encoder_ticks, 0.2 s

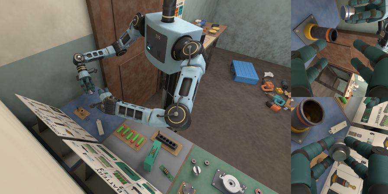R joints 24 33 -20 81 -93 84 122, 493 -165 1033, 0 77 -64, 35 60 72, 14, tips 19 -15 129, 19 15 130, -19 15 129, -19 -16 130. L joints 51 41 -77 98 -65 38 -68, 436 -31 1067, -1 -88 -48, -3 -48 88, 43, tips 18 30 131, 19 -29 131, -19 -29 130, -19 29 131. Torso joints 886. Base. Camera 537 637 1675, -36 -63 -69, -88 48 2
2316,2428,1821,2975,991,3008,3431,14,19,-15,129,19,15,130,-19,15,129,-19,-16,130,2630,2518,1167,3163,1305,2475,1271,43,18,30,131,19,-29,131,-19,-29,130,-19,29,131,886,0,0,2048

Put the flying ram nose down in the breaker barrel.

2235,2387,1898,2983,1144,3008,3468,0,18,-7,127,19,0,123,-19,2,124,-19,0,123,2439,2464,1346,3058,1526,2553,931,37,18,26,130,19,-23,130,-19,-23,129,-19,23,130,886,0,0,2048
